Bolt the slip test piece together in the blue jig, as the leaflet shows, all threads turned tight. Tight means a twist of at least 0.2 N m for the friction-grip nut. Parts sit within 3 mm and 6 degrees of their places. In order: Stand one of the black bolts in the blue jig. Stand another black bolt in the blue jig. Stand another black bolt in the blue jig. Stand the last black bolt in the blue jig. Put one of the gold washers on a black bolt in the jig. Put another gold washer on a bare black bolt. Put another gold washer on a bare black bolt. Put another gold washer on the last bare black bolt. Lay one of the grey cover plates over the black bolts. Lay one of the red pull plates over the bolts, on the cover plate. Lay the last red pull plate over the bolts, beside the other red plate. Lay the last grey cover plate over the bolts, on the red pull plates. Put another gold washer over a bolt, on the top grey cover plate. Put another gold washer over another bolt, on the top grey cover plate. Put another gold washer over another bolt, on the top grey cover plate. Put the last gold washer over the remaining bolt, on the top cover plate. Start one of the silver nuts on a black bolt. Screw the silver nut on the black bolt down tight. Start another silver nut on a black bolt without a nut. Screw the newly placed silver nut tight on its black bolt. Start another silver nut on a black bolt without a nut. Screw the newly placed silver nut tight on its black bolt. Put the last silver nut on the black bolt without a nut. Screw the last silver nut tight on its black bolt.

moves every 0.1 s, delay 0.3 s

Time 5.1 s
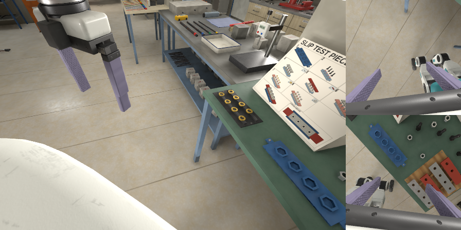C546 R619557257500600500586500449128e621502182 L461557316500600500586500449128e391503294 E531546

B508500500
B520500499
B533500499
B543500500
B552500500
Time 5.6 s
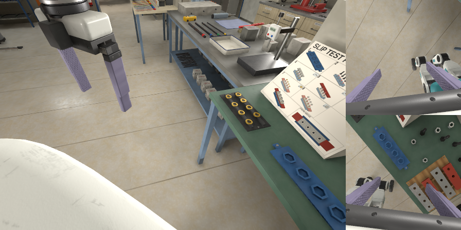C546 R619557257500600500586500448128e621502183 L461557316500600500586500448128e390503293 E531546

B558500500
B563500500
B564500500
B563500500
B559500500
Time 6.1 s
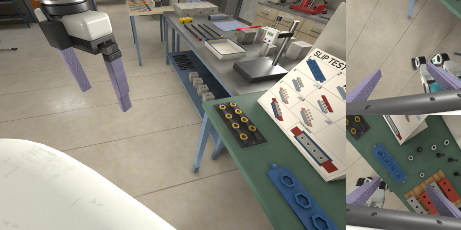C546 R619557257500600500586500448128e619502180 L461557316500600500586500449128e389503290 E531546

B553500500
B545500500
B535500500
B523500500
B511500499
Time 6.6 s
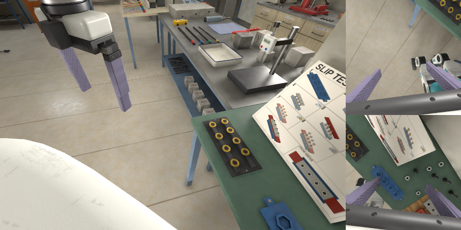C546 R619557257500600500586500448128e619502180 L461558316500600500586500449128e389503290 E531546

B502500496
B499500487
B499500476
R501500500 B500500464
B501500453
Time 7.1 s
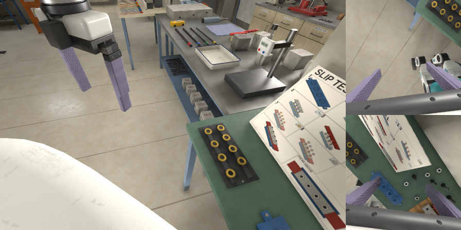C546 R619557257500600500586500448128e621502183 L461557316500600500586500449128e391503293 E531546

R500500499 L501500500 B501500444
R500500499 B500500436
B500500430
R500500499 B500500426
B500500423
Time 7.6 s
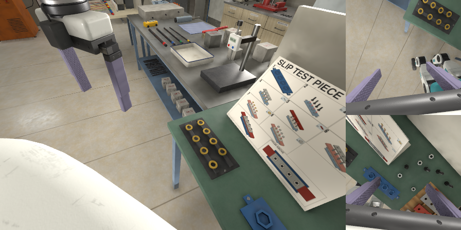C546 R619557257500600500586500449128e622502186 L461558316500600500586500449128e389503290 E531546

B500500422
B500500423
B500500426
B500500431
B500500438
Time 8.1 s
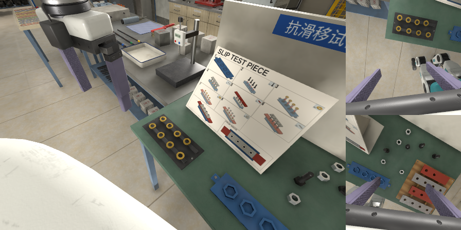C546 R619557257500600500586500448128e622502186 L461557316500600500586500449128e389502290 E531546

B500500446
B500500454
B500500465
R500500501 B500500476
L499500500 B500500488
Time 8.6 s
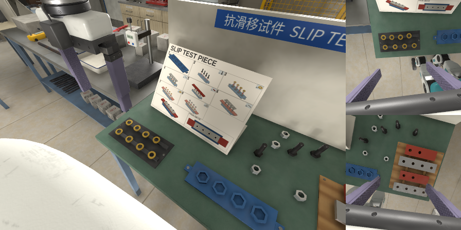C546 R619557257500600500586500449128e621502182 L461557316500600500586500449128e391502293 E531546

R499500501
L499500500
hold
hold
hold
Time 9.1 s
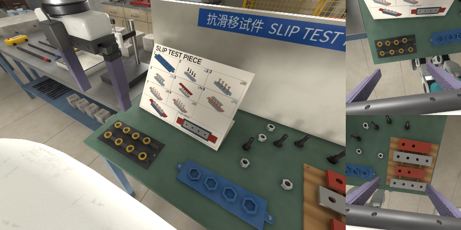C546 R619557257500600500586500448128e621502183 L461557316500600500586500449128e391503293 E531546

E490502
E464508
E432515
E406520
E398522
E412519
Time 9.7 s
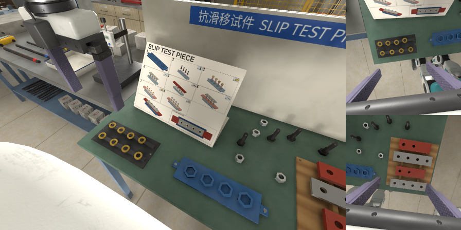C547 R616557266500600500590500455128e624502193 L454557312500600500590500455128e386502284 E527547

E443512
hold
hold
hold
hold
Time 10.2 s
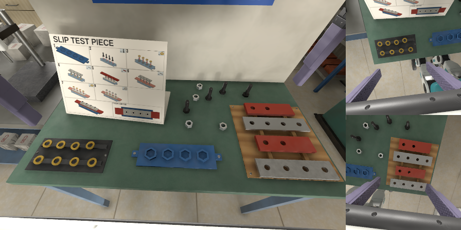C552 R589554311500600500600500497128e627500248 L422555286500600500600500497128e372500231 E502552

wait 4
L498501501500498499500
L496501502501496498500
L495502502501494497500e496508494
L494503503501492496500e496509493
L494504504501490495500e495512493
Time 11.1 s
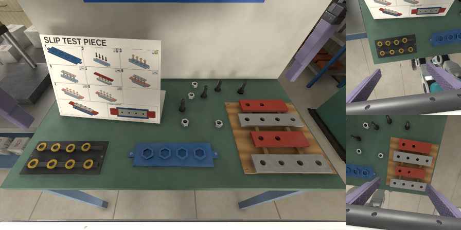C553 R586554315500600500600500500128e626499252 L420555283500600500600500501128e372501227 E500553

L493506505501489494500e493517493
L493508506501488492500e493520493
L494509507500487491500e493523495
L496511507499487491500e493526497
L498513509499487491500e494528501
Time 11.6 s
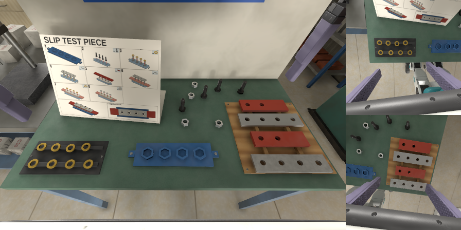C553 R586554315500600500600500500128e626499252 L417557285509600503598491517128e369507223 E500553

L501515511498488490500e495528504
L504516512497488490500e496530508
L509517514497489490500e497531512
L514518516496491491500e498531516
L518518517496492492500e501531522
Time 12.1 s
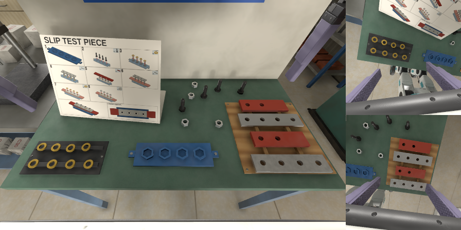C553 R586554315500600500600500500128e626500252 L415563290526596505588474540128e365522223 E500553

L523517518495493493500e503525525
L526516519494495494500e505519529
L529514519494497496500e508516533
L531513518495498498500e510512534
L532512517495498501500e512504536
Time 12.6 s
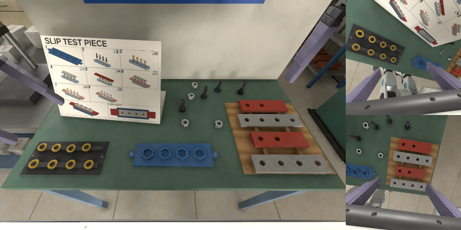C553 R586555314500600500600500500128e626500252 L423573298541591503574464557128e365539233 E500553

L531510516496499503500e513501535
L529508515496500505500e515495536
L526508513497500507500e516490534
L523507513498499509500e517486532
L519506512500499510500e517484528
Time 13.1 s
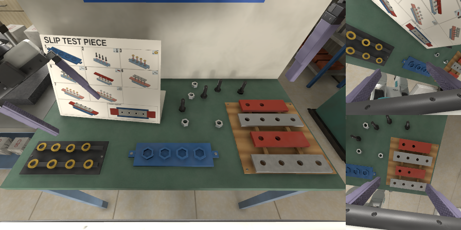C553 R586554315500600500600500500128e626499252 L440580308543590495571470563128e371543252 E500553

L515504512501499510500e516480525
L511503511501499511500e516480523
L507502511502498511500e517480519
L504501511503498510500e515477515
L501501510503498510500e513481512
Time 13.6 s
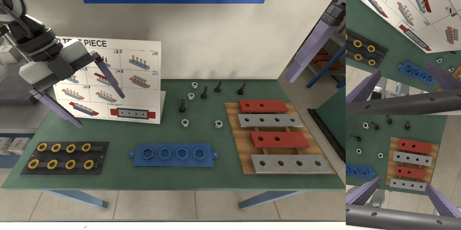C553 R586555315500600500600500500128e626500252 L451584314529596492574483565128e381536269 E500553

L500499509503498509500e512483510
L498499508502498508500e511484508
L498499507502498506500e508487505
L498499505502499504500e505492503
L499499503502499503500e503496502
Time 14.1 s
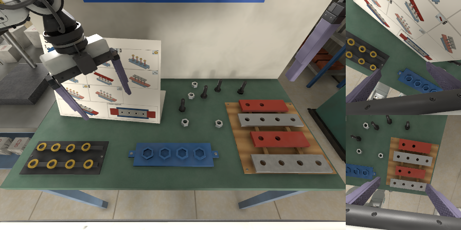C553 R586554315500600500600500500128e626499252 L454584321508600497574496567128e389525278 E500553

hold
hold
R499502502500500500460
R494509513501501500460
R488519526502503500460
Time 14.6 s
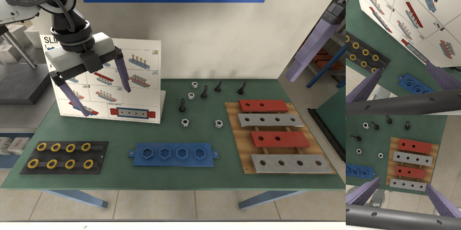C553 R586554315500600500600500500128e626499252 L453583323500600500572500569128e392521280 E500553

R483529538503504500500
R480535546505505500500
R478537550506505500460e475502535
R477537551506505499460
R477537550506505499467
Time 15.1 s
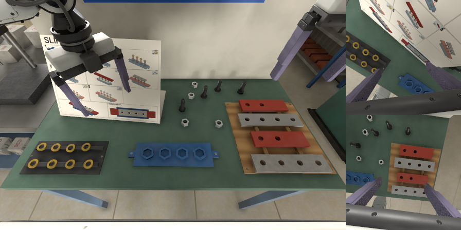C553 R582560322500600501600500498120e621499260 L453583323500600500572500569128e391521280 E500553

R477538550505506500500
R478537551505506500500
R478537551506505500500
R478537550506505499500e457525530
R479535548506505499500
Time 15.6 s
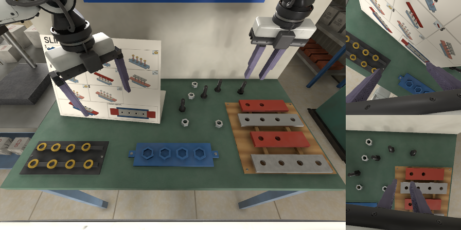C553 R569582351502600510599499487036e605504281 L453583323500600500572500569128e392521280 E500553

R482528540505504499500
R488520529504503500500
R494510516
hold
hold
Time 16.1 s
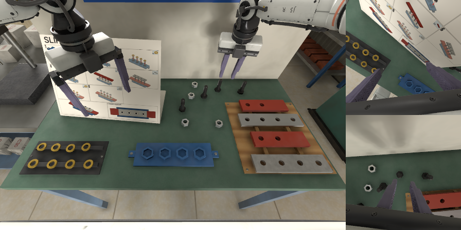C553 R558600374504599516598499478036e582519296 L453583323500600500572500569128e392521279 E500553

hold
R500512501
R500524501
R500529500
R500524500501500499464
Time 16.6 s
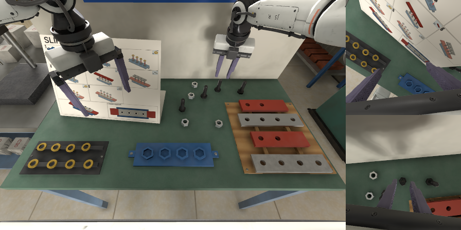C553 R556604380504598519597500477036e578523298 L453583323500600500572500569128e391521280 E500553

R500514500
R500505500500500500500
hold
hold
hold
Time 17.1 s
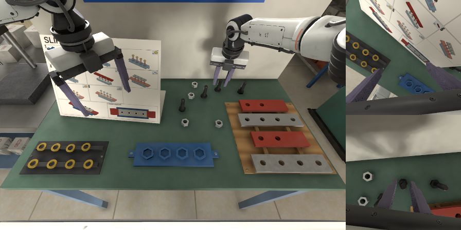C553 R556616380505598520597499477036e576529299 L453583323500600500572500569128e391521279 E500553

R500498500
R500490500
R500481499
R498481493500501500500
R494486484
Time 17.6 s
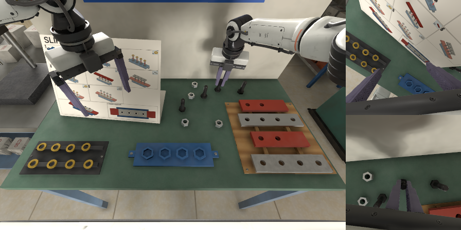C553 R556616380505598519597500477014e576530299 L453583323500600500572500569128e391521279 E500553

R488493469500502500500
R483497454500504500500
R479499444499505500500e524478487
R477499441499505501500e519481488
R477500439499504501500e514484490
